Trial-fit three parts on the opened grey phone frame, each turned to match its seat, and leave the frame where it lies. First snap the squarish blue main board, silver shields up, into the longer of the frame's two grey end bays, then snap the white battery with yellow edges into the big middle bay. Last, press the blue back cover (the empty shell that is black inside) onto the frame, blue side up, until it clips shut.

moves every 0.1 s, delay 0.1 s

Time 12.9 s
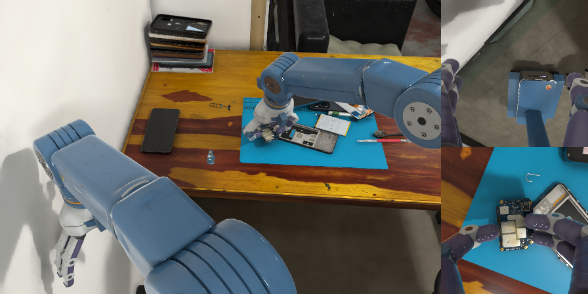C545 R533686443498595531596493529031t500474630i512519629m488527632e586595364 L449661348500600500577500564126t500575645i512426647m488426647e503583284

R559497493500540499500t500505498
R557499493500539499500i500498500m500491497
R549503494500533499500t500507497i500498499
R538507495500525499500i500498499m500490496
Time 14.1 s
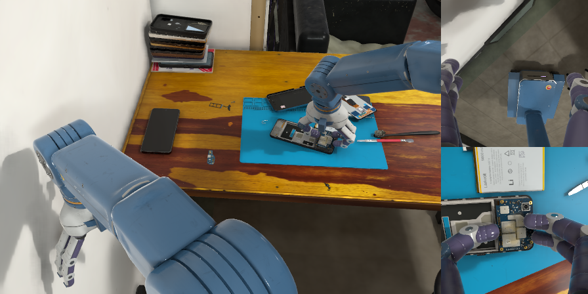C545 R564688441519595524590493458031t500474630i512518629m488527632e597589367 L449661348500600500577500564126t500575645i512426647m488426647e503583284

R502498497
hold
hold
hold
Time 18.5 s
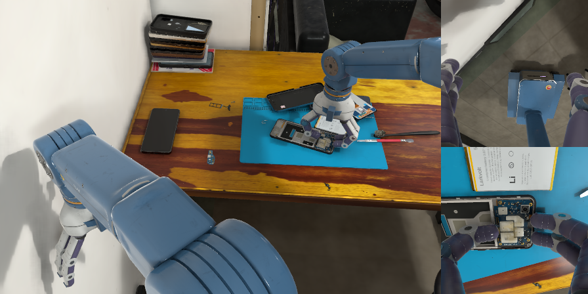C545 R564690441501600500592499461033t500474629i512524630m488525630e604596375 L449661348500600500577500564126t500575645i512426647m488426647e503583284

Rt500497500i500495500m500495500
Ri500495500m500495500
Ri500495500m500495500
Ri500495500m500495500
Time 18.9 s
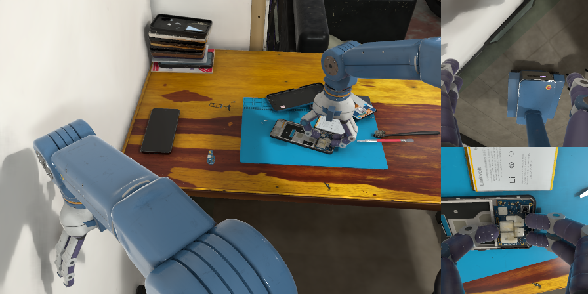C545 R564690441501600500592499461029t500473629i512519630m488520630e604596375 L449661348500600500577500564126t500575645i512426647m488426647e503583284

Ri500495500m500495500
Ri500495500m500495500
Ri500496500m500495500
Rt500506500i500499500m500499500
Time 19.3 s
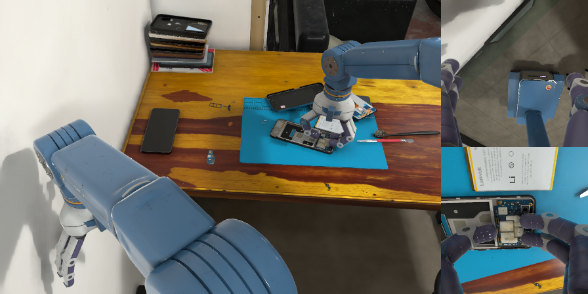C545 R564690441501600500592499461024t500472629i512512630m488513630e604596375 L449661348500600500577500564126t500575645i512426647m488426647e503583284

Rt500511498i500496498m500497498
Rt500509500i500499500m500498500
Rt500507501
Rt500505501
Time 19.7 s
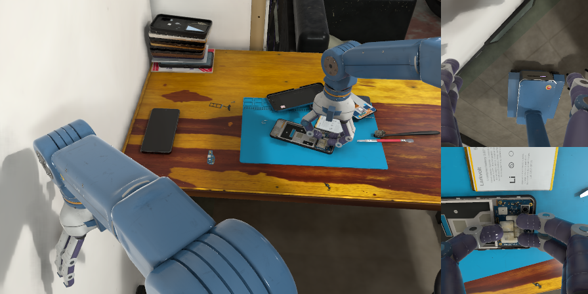C545 R564690441501600500592499461012t500480628i512509630m488510630e604596375 L449661348500600500577500564126t500575645i512426647m488426647e503583284

Rt500505500
Rt500505500
R502501498t500504498i500497499m500497499
R502504498t500503500i500500501m500501500
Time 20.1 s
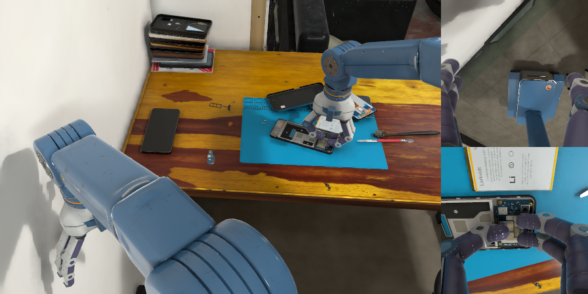C545 R564690441501600500592499461006t500486630i512510630m488510630e604596375 L449661348500600500577500564126t500575645i512426647m488426647e503583284

R502506497m500501500
R503507497i500501501
R503508497i500501501m500501501
R503511497i500502501
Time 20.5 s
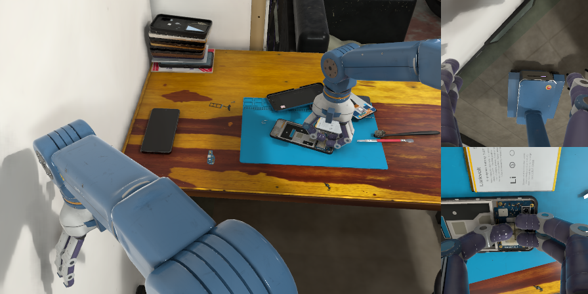C545 R564691441500600501592500461003t500489629i512509630m488509630e603596375 L449661348500600500577500564126t500575645i512426647m488426647e503582284

R503512497
R503513497t500499502i500502502
R503514497m500501502
Rt500499502i500502502m500502502
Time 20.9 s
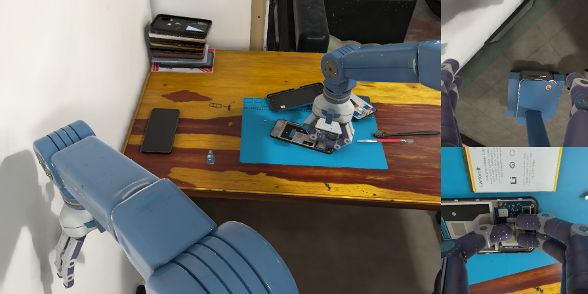C545 R564692441500600501592500461003t500490628i512509629m488509629e603597375 L450661347500600500577500564126t500575645i512426647m488426647e503583284

R503514497499500500500t500502500i500499501m500499501
Rt500504498i500497499m500497499
Rt500507496i500495498m500495498
Rt500505498
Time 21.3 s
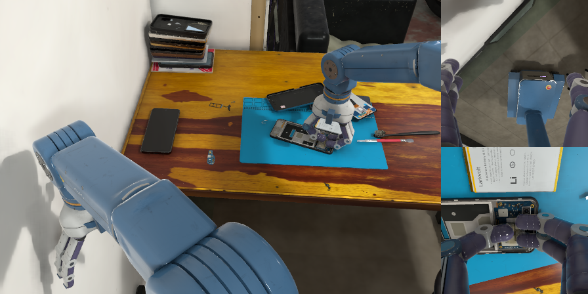C545 R564692441500600501592500461000t500491627i512508628m488509628e603597375 L450661347500600500577500564126t500575645i512426647m488426647e503583284

R502509498m500498501
R501501498t500497502i500502503m500502503
R501492499t500492503i500505504m500505504
R501480498t500491504i500506504m500506504
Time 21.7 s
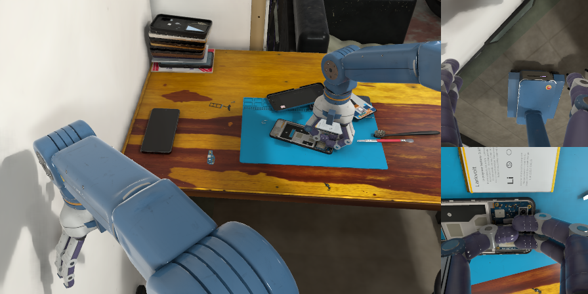C545 R564692441501600500592499461000t500495626i512506627m488507627e603597375 L450661347500600500577500564126t500575645i512426647m488426647e503583284

R502474497i500505502
R503476497
R503486498
R502494499
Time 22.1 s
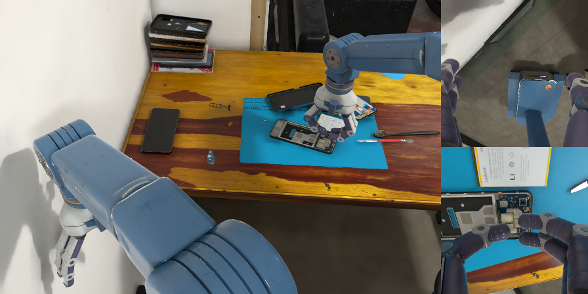C545 R564683441500600500592500461009t500486629i512512631m488512630e605592373 L449661348500600500577500564126t500575645i512426647m488426647e503583284

hold
hold
hold
Rt500498502i500502502m500503502
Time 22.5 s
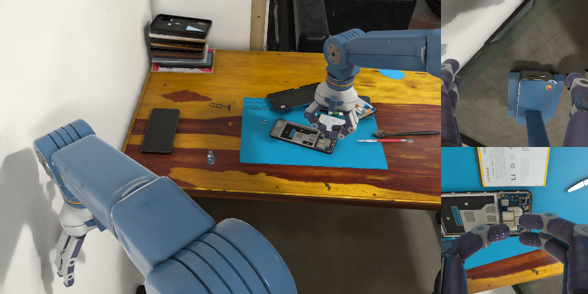C545 R564683441500600500592500461009t500486630i512513631m488512630e605592373 L449661348500600500577500564126t500575645i512426647m488426647e503583284

Rt500485512i500515512m500515512
Rt500465518i500537518m500537518
Rt500452514i500550514m500550514
Rt500454504i500545504m500545504
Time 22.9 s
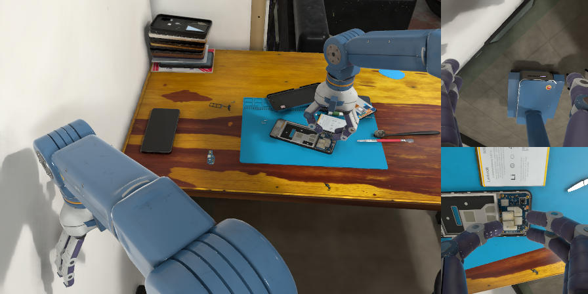C545 R564683441500600500592500461057t500463645i512537647m488537647e605592373 L449661348500600500577500564126t500575645i512426647m488426647e503583284

hold
Ri500512497m500512497
hold
hold
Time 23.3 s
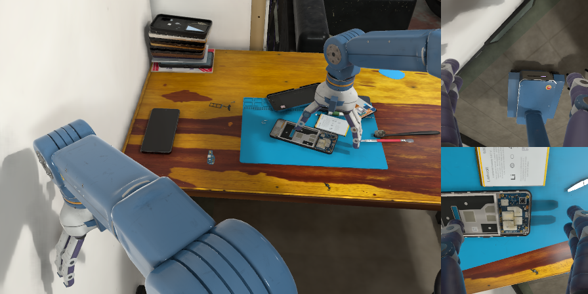C545 R564683441500600500592500461126t500426646i512572647m488572647e605592373 L449661348500600500577500564126t500575645i512426647m488426647e503583284

R504499500t500511500i500489500m500489500
R505499503m500488500
R507499506500501500500t500510499i500489499m500489499
R507499507t500507499i500490499m500490499
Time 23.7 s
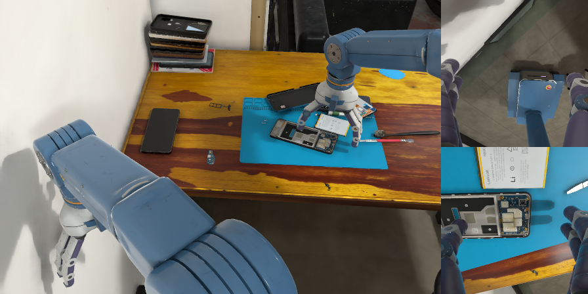C545 R565683442500600500592500461110t500436646i512563647m488563647e605594374 L449661348500600500577500564126t500575645i512426647m488426647e503583284

R508499508t500506500i500489500m500489500
R508499507501501500500t500506500i500488500m500488500
R508499507501502500500t500506499i500488500m500487500
R508499507t500507499i500495500m500495500
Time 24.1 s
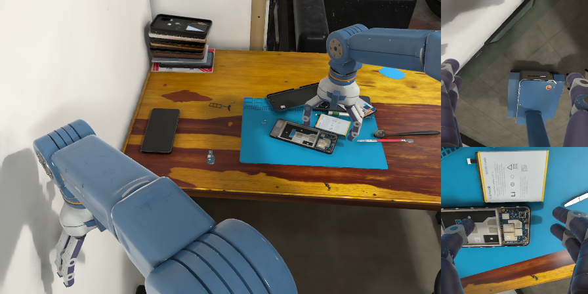C545 R566683446500600500592500460092t500442646i512552647m488551647e605596376 L449661348500600500577500564126t500575645i512426647m488426647e503583284

R508499507t500508500i500495500m500495500
R508499507500501500500t500509500
R508499506t500499500
R508499506t500507500i500491500m500491500
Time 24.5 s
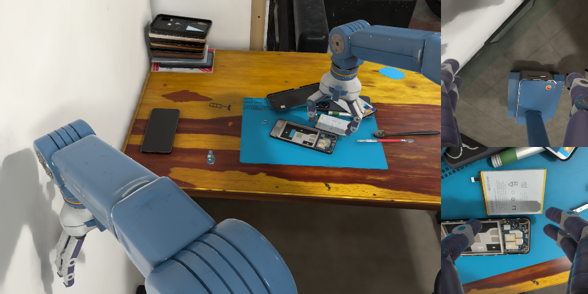C545 R568683451500600500591500459074t500453646i512544647m488543647e605602378 L449661348500600500577500564126t500575645i512426647m488426647e503583284

R509499505500501500500t500503500i500499500m500499500
R509499504t500504500
R507499500t500501500
Rt500501500
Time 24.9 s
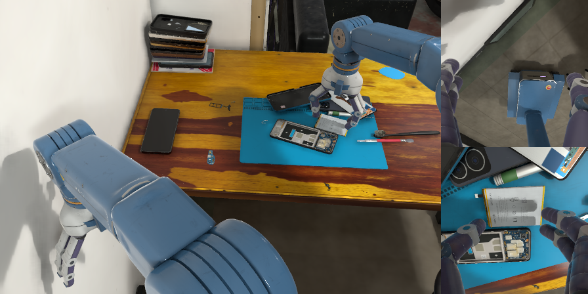C545 R570683455500600499591500458068t500455646i512541647m488540647e605607380 L449661348500600500577500564126t500575645i512426647m488426647e503583284

R505499493
hold
hold
hold
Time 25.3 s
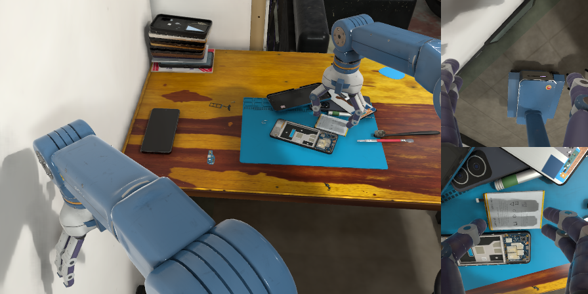C545 R571683456500600499591500458069t500456646i512542647m488542646e605608380 L449661348500600500577500564126t500575645i512426647m488426647e503583284

R504504493
R504509492501501499500
R504510492
R504507493
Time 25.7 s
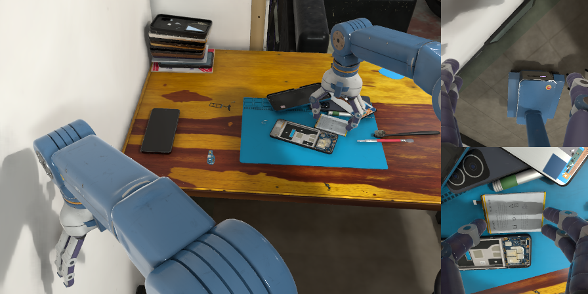C545 R570686456501600500591499458069t500456646i512542647m488542646e604609381 L449661348500600500577500564126t500575645i512426647m488426647e503583284

R504505493
R504503493
R504502493
hold
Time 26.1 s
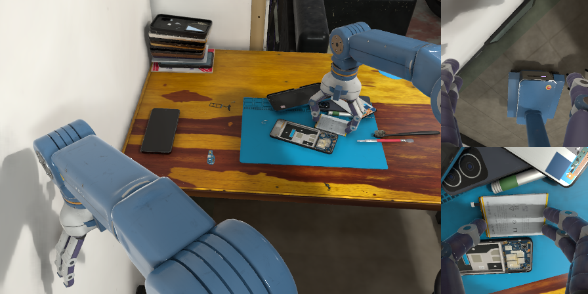C545 R570688456501600500591499458069t500456646i512542647m488542646e604610381 L449661348500600500577500564126t500575645i512426647m488426647e503583284

hold
Rt500505500i500495500m500495500
R504501493
hold
R504501494t500505500i500495500m500495500
Rt500505500i500495500m500499500
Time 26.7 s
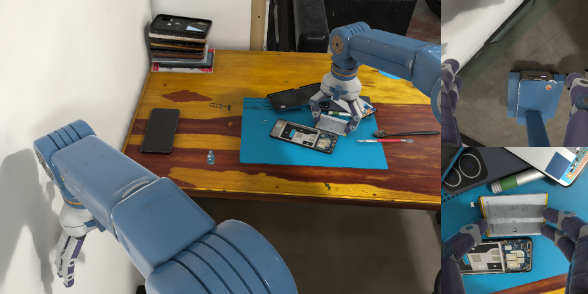C545 R571687456501600500591499458063t500459646i512540647m488540646e604610381 L449661348500600500577500564126t500575645i512426647m488426647e503583284

R504501493t500505500i500495500
Rt500505500i500499500
Rt500505500
Rt500505499i500496500m500496500
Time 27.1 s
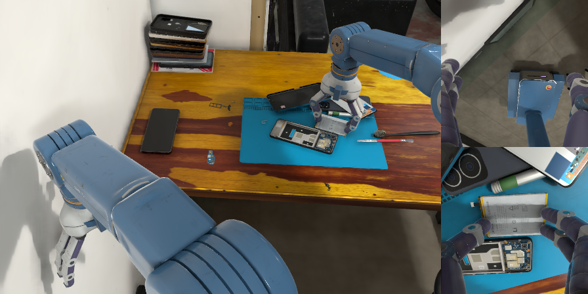C545 R570687456501600500591499458060t500462646i512540647m488540646e604610381 L449661348500600500577500564126t500575645i512426647m488426647e503583284

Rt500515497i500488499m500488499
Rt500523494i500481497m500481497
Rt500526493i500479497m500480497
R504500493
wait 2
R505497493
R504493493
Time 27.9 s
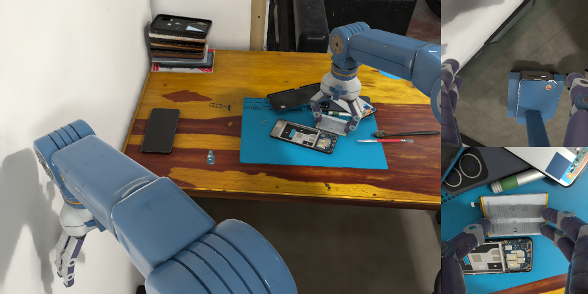C545 R570687456501600500591499458060t500463646i512540647m488540647e604610381 L449661348500600500577500564126t500575645i512426647m488426647e503583284

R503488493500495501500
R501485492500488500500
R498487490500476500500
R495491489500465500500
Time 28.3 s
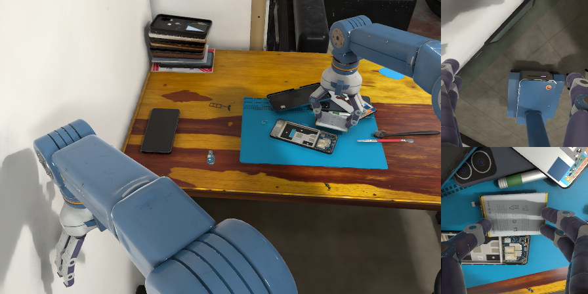C545 R569682456501600500597499475027t500482641i512526645m488526645e604608380 L449661348500600500577500564126t500575645i512426647m488426647e503583284

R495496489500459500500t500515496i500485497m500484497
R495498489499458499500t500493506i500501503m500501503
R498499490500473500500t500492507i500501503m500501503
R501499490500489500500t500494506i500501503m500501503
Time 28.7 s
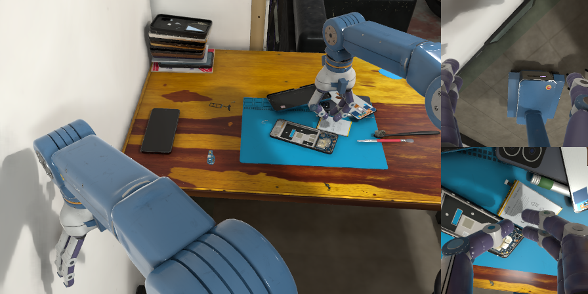C545 R566681455502600499597499525014t500487642i512518645m488518645e601610380 L449661348500600500577500564126t500575645i512426647m488426647e503583284

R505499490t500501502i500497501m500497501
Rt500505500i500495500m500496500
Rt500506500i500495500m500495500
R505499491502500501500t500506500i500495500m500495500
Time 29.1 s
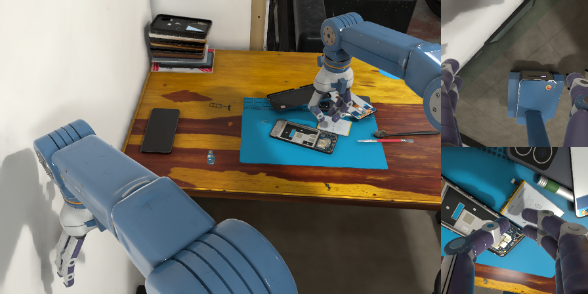C545 R565681455502600499596499529013t500486646i512516647m488517647e601610379 L449661348500600500577500564126t500575645i512426647m488426647e503583284

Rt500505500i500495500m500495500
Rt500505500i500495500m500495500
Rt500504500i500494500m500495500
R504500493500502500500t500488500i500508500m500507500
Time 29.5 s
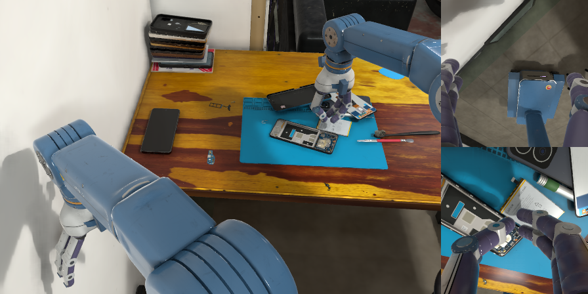C545 R565681454501600500596499529001t500493646i512510647m488511647e602607379 L449661348500600500577500564126t500575645i512426647m488426647e503583284

R506500494500506500500t500474500i500522500m500521500
R507500494500510500500t500466500i500531500m500531500
R509501494501513500500t500475500i500525500m500525500
R510502494501515500500t500486499
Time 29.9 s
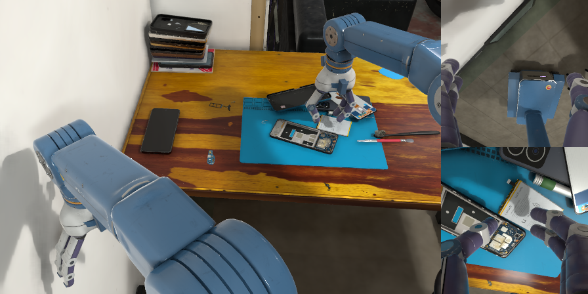C545 R566682455501600500598499520050t500466646i512532647m488533647e602608379 L449661348500600500577500564126t500575645i512426647m488426647e503583284

R510501494501516500500
R509501495501517500500
R509500495501517500500
R510501495501517500500
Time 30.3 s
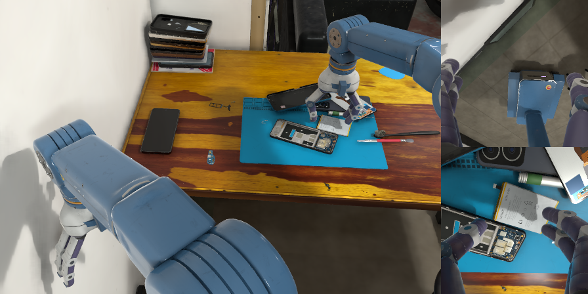C545 R568683455501600501600499497068t500457645i512541647m488542647e603607379 L449661348500600500577500564126t500575645i512426647m488426647e503583284

R510501495501517500500
R510501495501516500500
R509501496501516500500
R508501496501515500500
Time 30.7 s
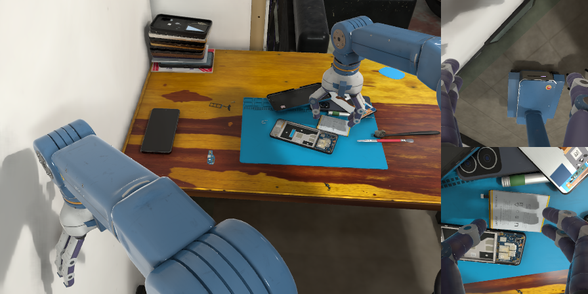C545 R571683456501600502596500471068t500457645i512542647m488542647e605606380 L449661348500600500577500564126t500575645i512426647m488426647e503583284

R507500495500510500500
hold
hold
hold
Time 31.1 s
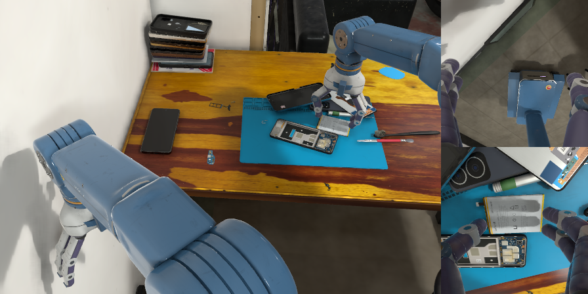C545 R572684456501600501593500463068t500457645i512542647m488542647e606606380 L449661348500600500577500564126t500575645i512426647m488426647e503583284

R504503494
R504508494
R504509494500501500500
R504507494
R504504494
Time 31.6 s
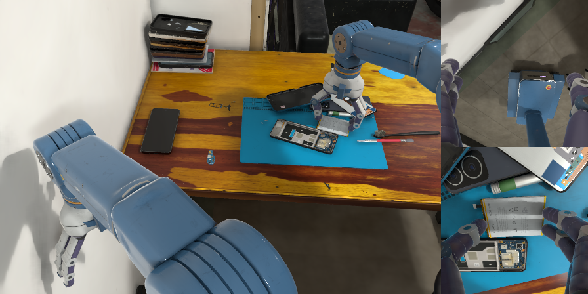C545 R572686456501600501593500463068t500457645i512542647m488542647e605607380 L449661348500600500577500564126t500575645i512426647m488426647e503583284

R504502494500500500500
R504502494
Ri500501500
hold
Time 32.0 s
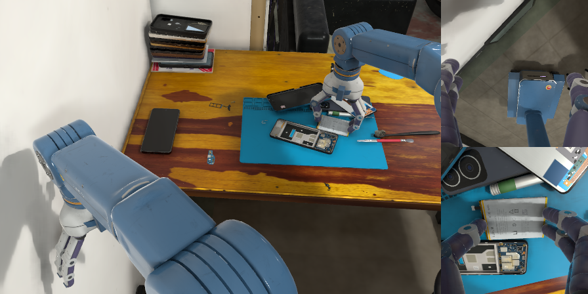C545 R572687456501600501593499463068t500457645i512542647m488542647e605609381 L449661348500600500577500564126t500575645i512426647m488426647e503583284

hold
Rt500505500i500495500m500495500
hold
Rt500505500
R503501494t500505500i500495500m500495500
Rt500505500i500495500m500495500
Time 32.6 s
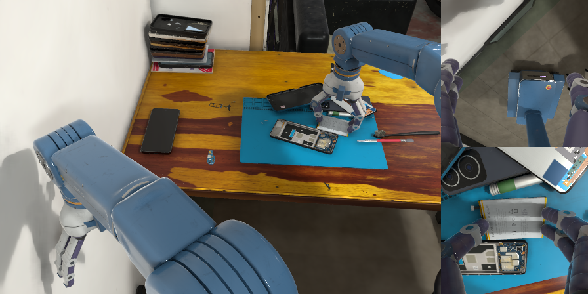C545 R572687456501600501593499463061t500461645i512539647m488540647e605609381 L449661348500600500577500564126t500575645i512426647m488426647e503583284

Rt500505500i500495500m500495500
Rt500499500i500499500m500495500
Rt500504500i500497500m500497500
Rt500514498i500489499m500489499
Rt500523494i500482497m500482497
Rt500526493i500480496m500480496
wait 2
R504499493
R504495493
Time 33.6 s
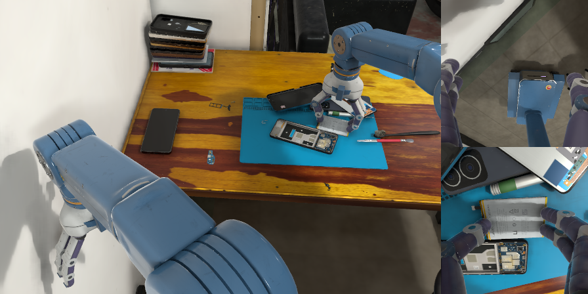C545 R572687456501600501593499463060t500463646i512540647m488540647e605609381 L449661348500600500577500564126t500575645i512426647m488426647e503583284

R504491493500500500500
R503487493500496500500
R500487491500483500500
R496489490500470500500
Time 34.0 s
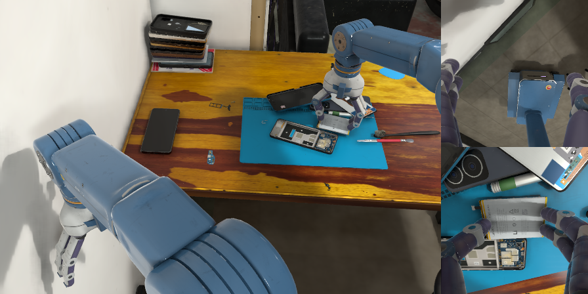C545 R572684456501600500595499468060t500463646i512539647m488539647e605606380 L449661348500600500577500564126t500575645i512426647m488426647e503583284

R494493489500463500500
R493496489500461500500
R494497489500461500500
R494498489500461500500
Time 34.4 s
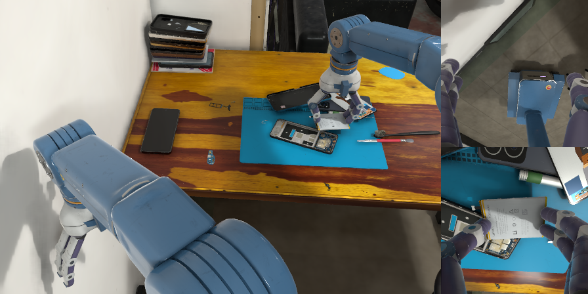C545 R568682454501600500598499520060t500463646i512539647m488539647e603605379 L449661348500600500577500564126t500575645i512426647m488426647e503583284

R494498489500461500500
R493498490500461500500
R493498491500461500500
R494499490500461500500
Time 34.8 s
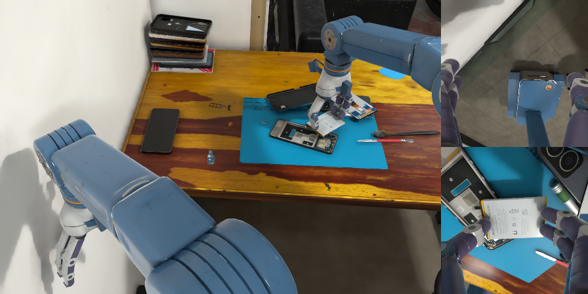C545 R564681452501600500576499565060t500463646i512539647m488539647e602604378 L449661348500600500577500564126t500575645i512426647m488426647e503583284

R494499490500460500500
R494499490501461500500
R494500490501462500500
R494499491500462500500
